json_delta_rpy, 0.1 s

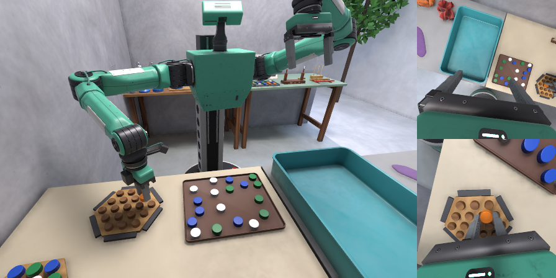R 581 -460 846, -1 0 -100, 87 49 -1, 30. L 620 58 1231, 39 1 -92, -4 -100 -3, 110. Base. Camera 1081 -391 1313, -83 26 -50, 30 95 -1

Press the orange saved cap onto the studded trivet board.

{"right": {"position": {"x": -2.9, "y": -16.2, "z": -1.3}, "grip": 0.00}}
